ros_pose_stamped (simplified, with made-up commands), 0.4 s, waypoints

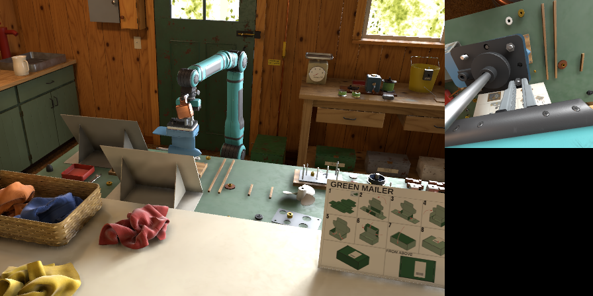R 610 -122 283, 0 0 -100, -3 100 0, 14. Base. Camera 2325 428 967, -89 -20 -41, -22 97 2
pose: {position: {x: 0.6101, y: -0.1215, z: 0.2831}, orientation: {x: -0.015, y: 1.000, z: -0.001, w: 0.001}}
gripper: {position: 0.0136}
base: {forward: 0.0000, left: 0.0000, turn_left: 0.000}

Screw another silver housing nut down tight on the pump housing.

pose: {position: {x: 0.6084, y: -0.1199, z: 0.2830}, orientation: {x: -0.171, y: 0.985, z: -0.001, w: 0.001}}
gripper: {position: 0.0286}
base: {forward: -0.0001, left: 0.0005, turn_left: 0.000}
